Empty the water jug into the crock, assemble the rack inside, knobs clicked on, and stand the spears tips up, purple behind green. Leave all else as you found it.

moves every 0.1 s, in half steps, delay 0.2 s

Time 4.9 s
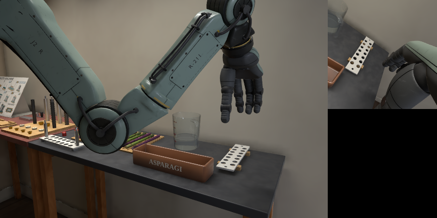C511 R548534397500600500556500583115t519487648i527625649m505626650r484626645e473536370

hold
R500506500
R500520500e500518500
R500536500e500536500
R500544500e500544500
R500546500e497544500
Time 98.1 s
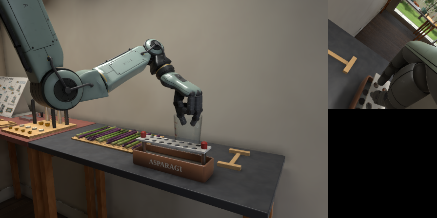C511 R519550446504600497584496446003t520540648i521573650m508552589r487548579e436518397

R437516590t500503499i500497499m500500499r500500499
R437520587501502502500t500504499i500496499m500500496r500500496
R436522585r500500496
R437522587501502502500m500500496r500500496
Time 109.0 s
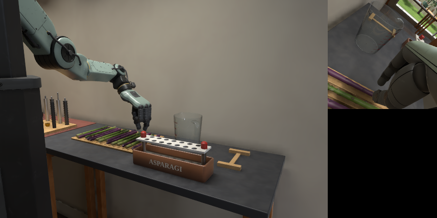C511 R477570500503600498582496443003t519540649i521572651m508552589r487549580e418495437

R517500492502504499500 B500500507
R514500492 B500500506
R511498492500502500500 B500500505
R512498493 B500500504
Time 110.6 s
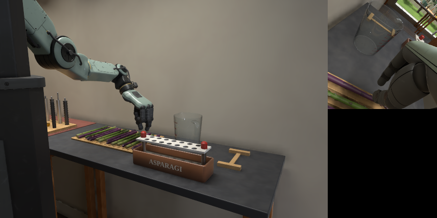C511 R479570499503600499581497442003t519540649i521572651m508552589r487549580e418495436

R510500487 B508500500
R510500487 B509500500
R511500484 B509500500
R512500483 B510500500
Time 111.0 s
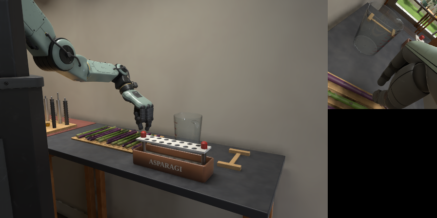C511 R479570499503600498581497442003t519540649i521572651m508552589r487549580e417497437

R514500482 B511500500
R516500481 B512500500
R514500479 B513500500
R516500478 B514500500
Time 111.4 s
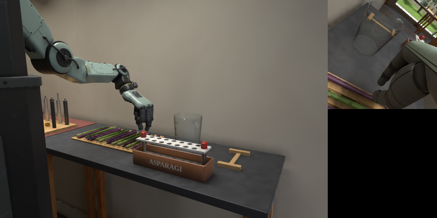C511 R479570499503600499581497442003t519540649i521572651m508552589r487549580e414500437

R518500477 B515500500
R518500477 B515500500
R519500476 B515500500
R519500476 B515500500
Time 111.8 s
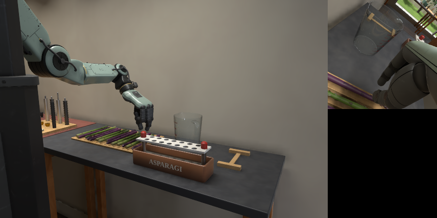C511 R479570499503600498581497442003t519540649i521572651m508552589r487549580e411502438

R519500476 B516500500
R520500473 B517500500
R520500473 B517500500
R521500474 B517500500
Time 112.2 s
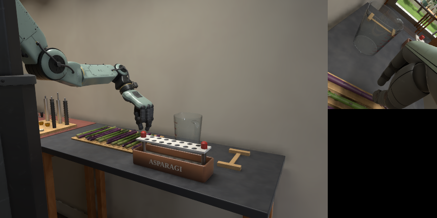C511 R479570499503600499581497442003t519540649i521572651m508552589r487549580e408504440

R521500474 B517500500
R520500473 B517500500
R520500473 B516500500
R520498473 B516500500
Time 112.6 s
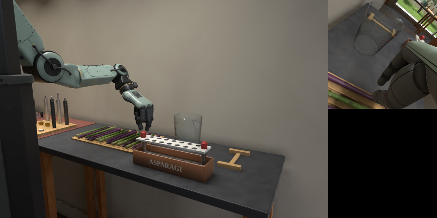C511 R479571499503600499581497442003t519540649i521572651m508552589r487549580e404506442

R520500473 B517500500
R520500473 B517500500
R519500476 B516500500
R519500476 B515500500
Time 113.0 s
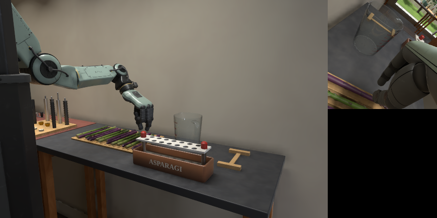C511 R479571499503600499581497442003t519540649i521572651m508552589r487549580e400508444

R519500476 B515500500
R518500477 B514500500
R516500478 B514500500
R514500479 B514500500
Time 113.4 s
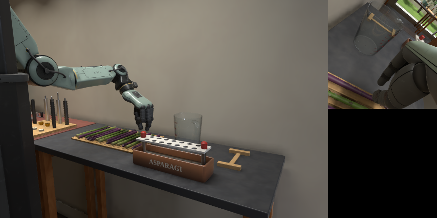C511 R479570499503600499581497442003t519540649i521572651m508552589r487549580e397509446

R516500481 B513500500
R514498482 B511500500
R514498482 B510500500
R512500483 B510500500
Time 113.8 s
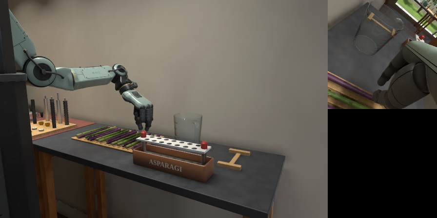C511 R479571499503600498581497442003t519540649i521572651m508552589r487549580e394510448

R512500486 B510500500
R509500488 B509500500
R507500490 B507500500
R507500490 B506500500
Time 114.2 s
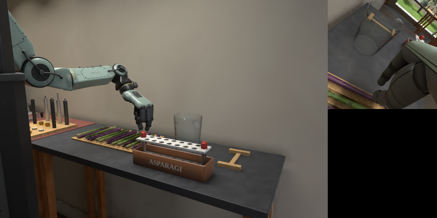C511 R479570499503600498581497442003t519540649i521572651m508552589r487549580e393510450

R507500490 B505500500
R506500491 B504500500
B503500500
R502500499
